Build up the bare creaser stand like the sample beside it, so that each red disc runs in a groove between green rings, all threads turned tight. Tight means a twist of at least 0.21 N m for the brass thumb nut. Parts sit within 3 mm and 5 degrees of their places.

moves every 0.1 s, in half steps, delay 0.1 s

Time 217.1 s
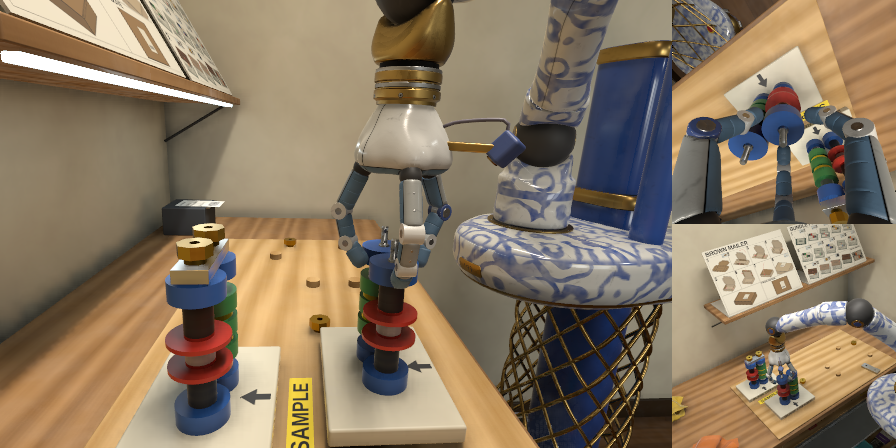C514 R516531340500600500418500443054t500465646i530518646m470517646e579445387

R500482503t500496500m497502500
R501464504500498500500
R503448523500492500500i502501500
R505444545501484499500i501500500
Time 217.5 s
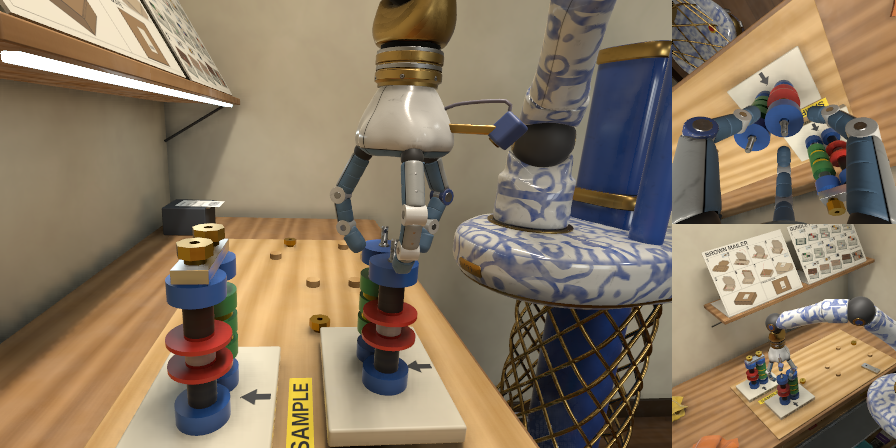C514 R516526341500600500418500442061t500461646i533519646m467519646e579443388

R508456574501478499500
R512480595500474500500e522450559
R512504603500472500500
R512520606503470500500
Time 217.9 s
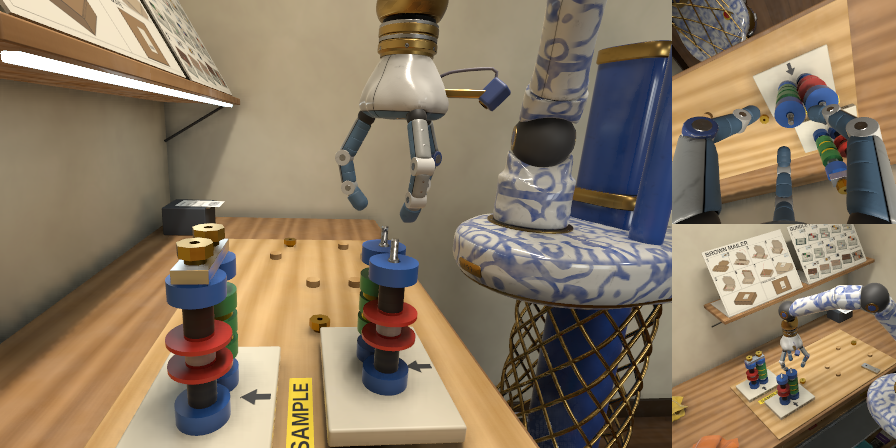C514 R518519358500600499429499429061t500461646i534519646m467519646e582433399

R511530602503470500500
R512536600501472499500
R512536600501472499500
R511536602501472499500
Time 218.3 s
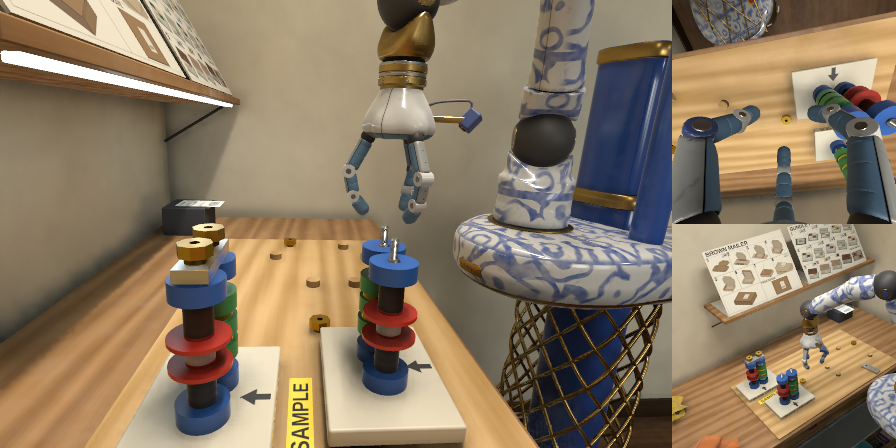C514 R521526380500600499446499416061t500461646i534519646m467519646e584426412

R510534600503472500500
R511532602503472500500
R512528603500470500500
R511528605500470500500
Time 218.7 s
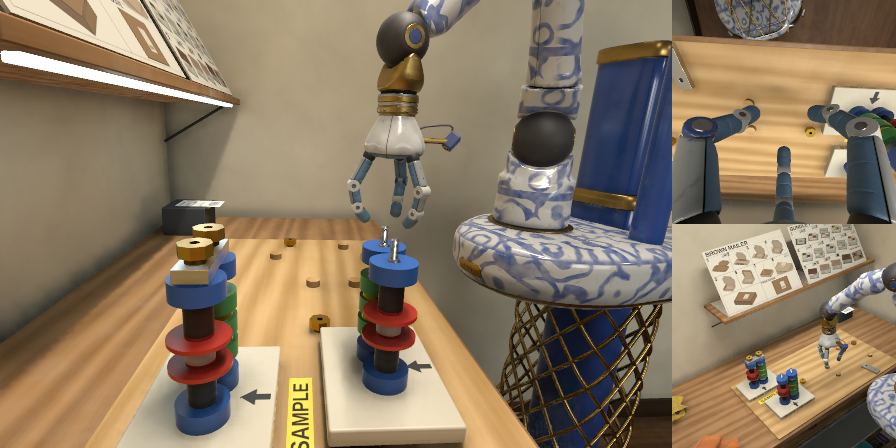C514 R523533401500600500465500406061t500461646i534519646m467519646e584422423

R509528603503472500500
R508526602503472500500
R511526605503472500500
R511528602501472499500
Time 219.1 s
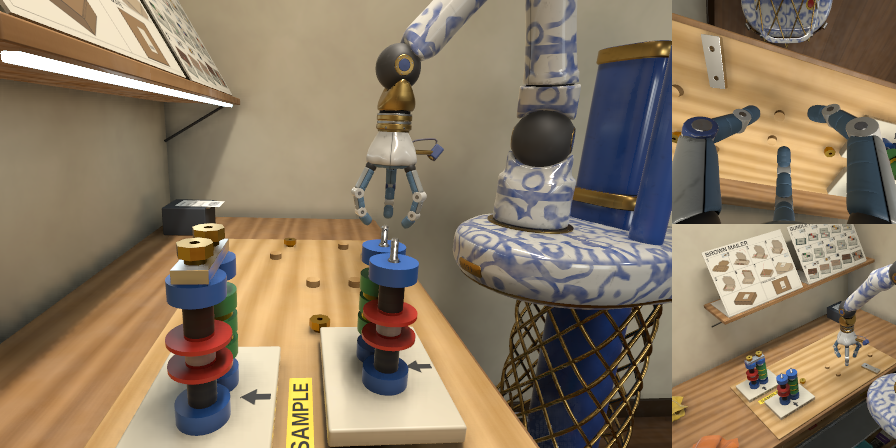C514 R525539424500600499486499401061t500461646i534519646m467519646e584421431

R510532600501470499500e477504506
R508536599503470500500e469508500
R507544592501472501500
R505552576501476501500
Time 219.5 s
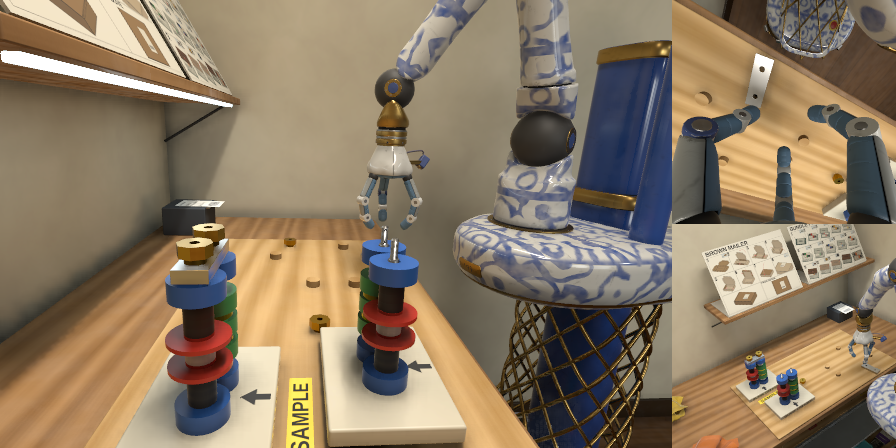C514 R527546445500600499507499400061t500461646i534519646m467519646e579421434

R504550550503482500500
R503542523503490500500
R500526506
R499514501
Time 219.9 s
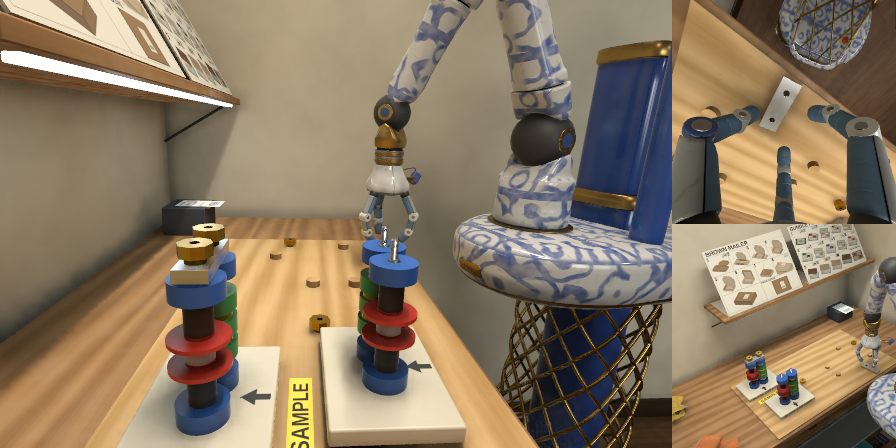C514 R528556454500600500518500402061t500461646i534519646m467519646e568425434

hold
hold
hold
hold
R500510500500496500500
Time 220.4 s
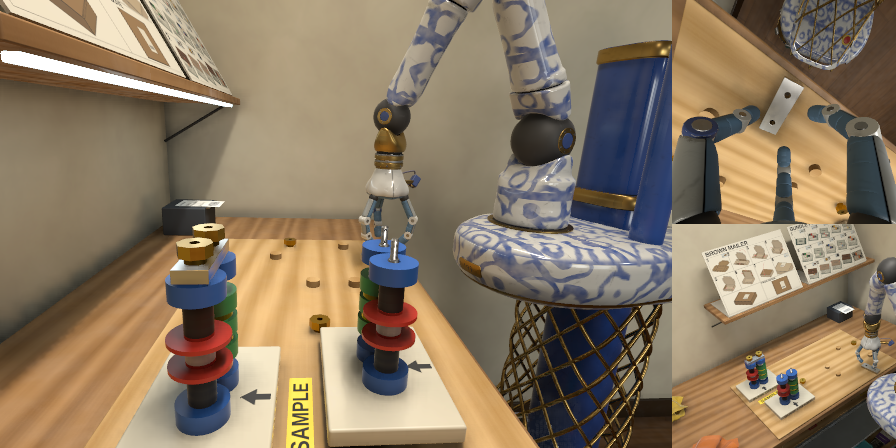C514 R528557454500600500518500402061t500461646i534519646m467519646e566426434

R500524503500494500500
R500538503500494500500
R501544501t500502500i498499500m502499500
R503538500i497498500m503499500
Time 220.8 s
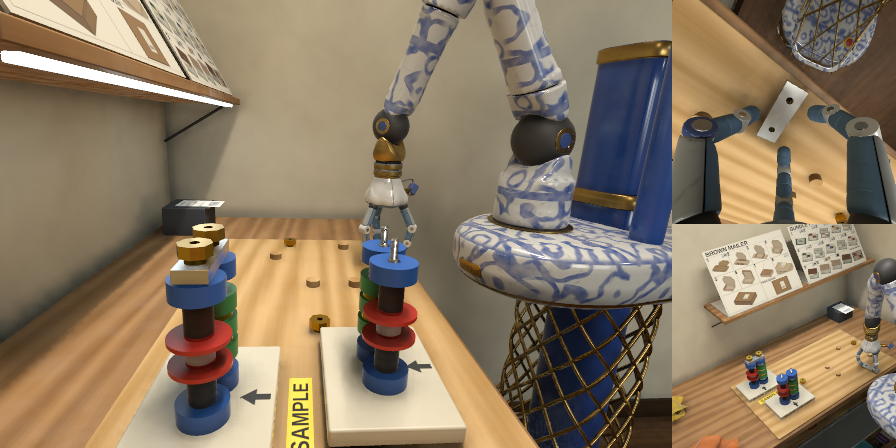C514 R528563454500600500522500402061t500461646i534519646m467519646e562428435

R500524500t500505499i493496498m507496498
R500510500t500500501i499500500m501500500
Rt500503500i496498499m504497499
Rt500499501i503501501m497501501
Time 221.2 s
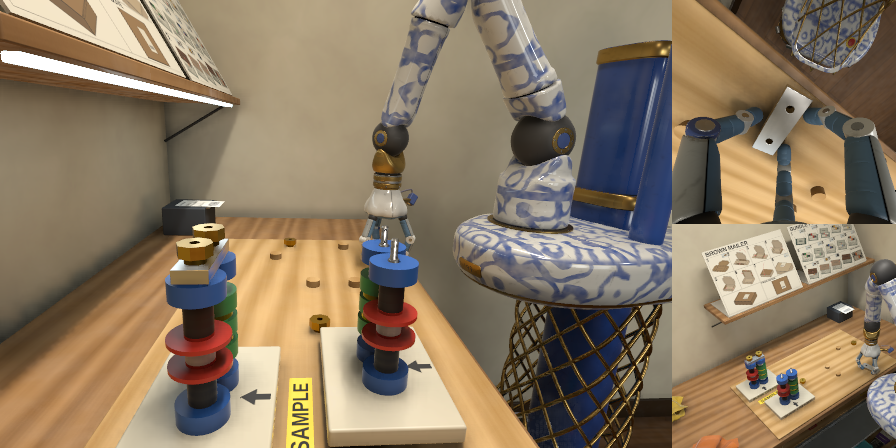C514 R528568454500600500522500402053t500464646i529517646m471517646e556431437

Rt500502500i499499501m500499501
Rt500507500i495497501m505497501
Rt500512500i490495500m510495500
Rt500512500i489494500m510494500
Rt500500499i499499499m501499499
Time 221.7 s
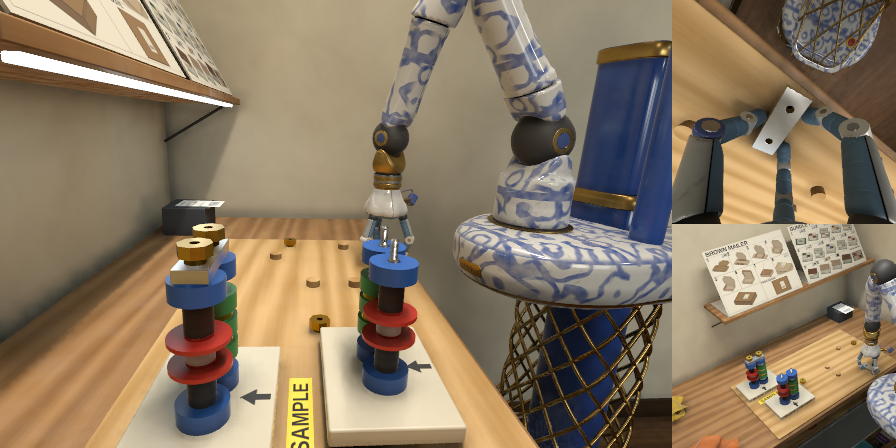C514 R528568454500600500522500402043t500470647i526515647m475515647e556431437

Rt500502498i497496498m503497498
Rt500506497i494494496m506494496
Rt500509497m507494497
Rt500511497i493494497m507493497
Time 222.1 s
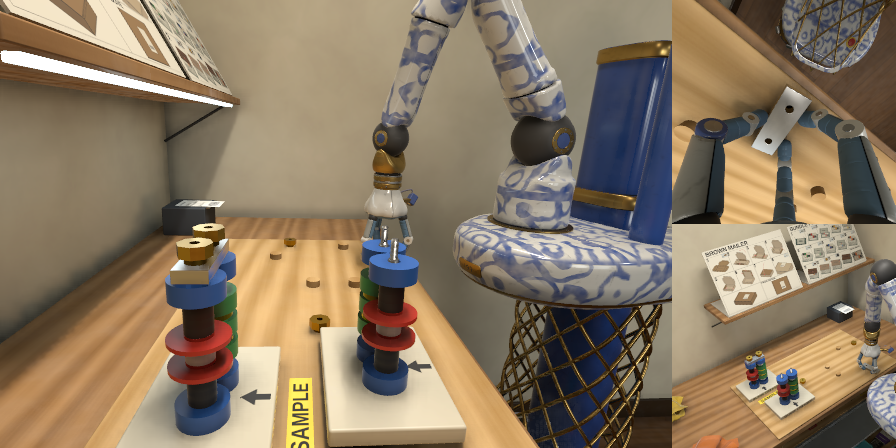C514 R528568454500600500522500402037t500471646i522513646m479513646e556431437

Ri495494498m505494498
Rm503494498
Rt500509497i497493498m502493498
hold
R500496500i498492498
R500480500
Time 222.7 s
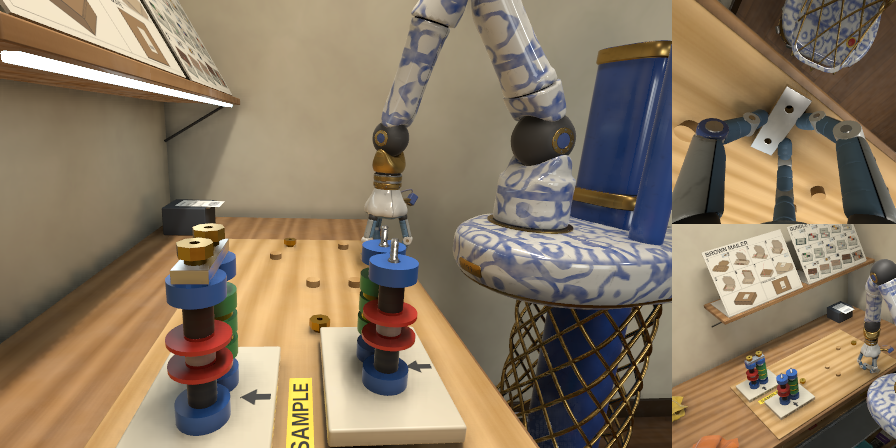C514 R528568454500600500522500402033t500471647i519513645m481512645e556431437

R500460497500498500500
R499440479500490500500i494495497m506495497
R496430459500480500500e572468479
R493432434500470500500e572472482
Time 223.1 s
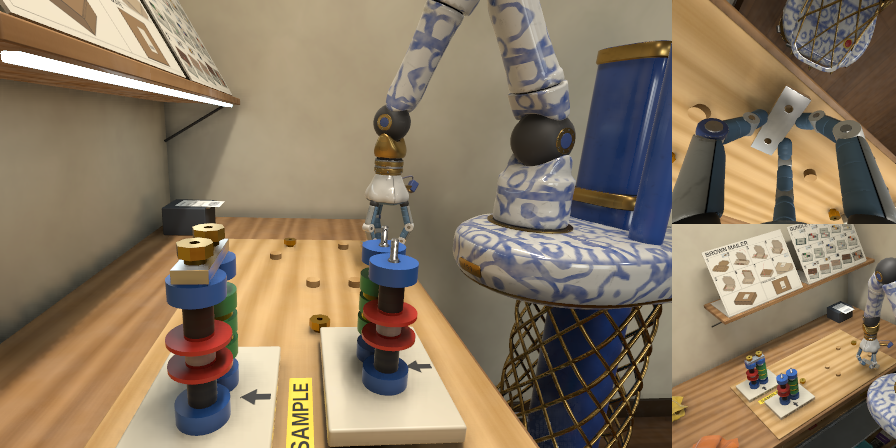C514 R527558451500600500526500404033t500471647i518512645m482512645e564427435

R490442414500464500500e562480489
R489450401499460499500i497495498m503494498
R492454398499460499500
R490456400500460500500
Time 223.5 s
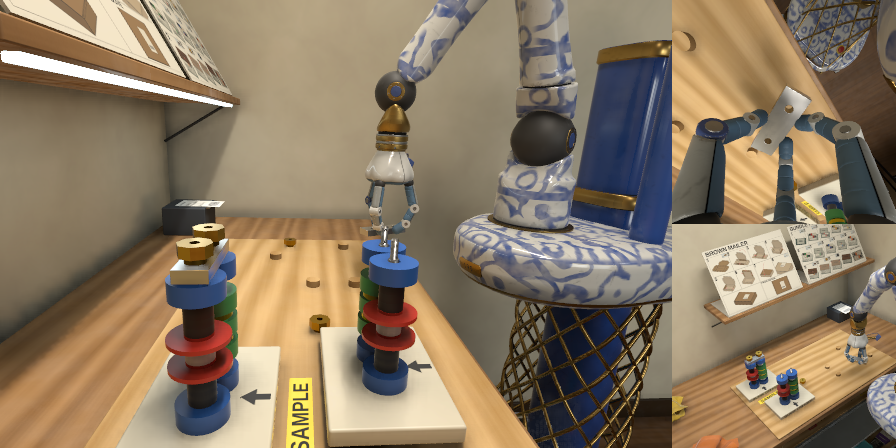C514 R526546433500600500551500414031t500471647i517512644m483512644e578422432

R491454397500460500500
R491454397499460499500
R490454400499460499500t500510497i498494499m502494499
R489450401499462499500
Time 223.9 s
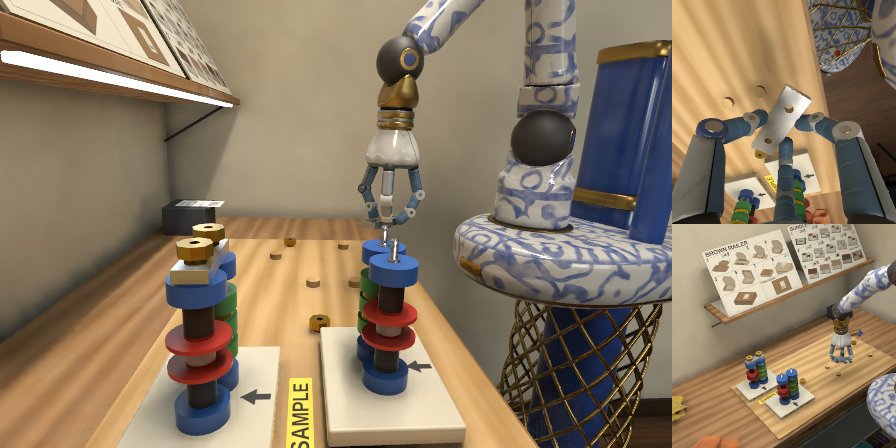C514 R524536411500600501574501433031t500471647i517512644m483512644e583421430

R490448400497460500500
R490446402497460500500
R492448404499460501500i498493498m501493498
R492452401500462500500
